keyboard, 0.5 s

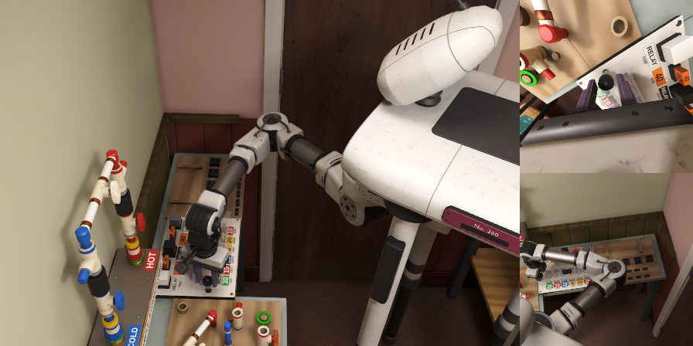R -122 1097 826, 0 100 0, -93 0 36, 36. Base. Camera 1156, 1 66 75, 100 -1 0

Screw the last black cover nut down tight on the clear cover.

> q8 x36
